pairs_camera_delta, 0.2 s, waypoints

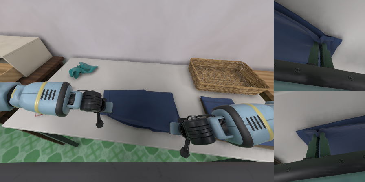R 202 196 502, 3 34 94, -100 -5 5, 5. L -176 113 571, 1 34 94, -100 -4 2, 6. Base. Head 0 50. Camera 542, 0 -64 -77

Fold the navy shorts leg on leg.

R: position x=+0 y=+0 z=+0 rotation rx=+0.1 ry=+0.0 rz=+0.0 grip=+1 | L: position x=+0 y=+0 z=-1 rotation rx=+0.1 ry=+0.1 rz=+0.0 grip=-1 | base forward=+0 left=+0 turn_left=+0.0
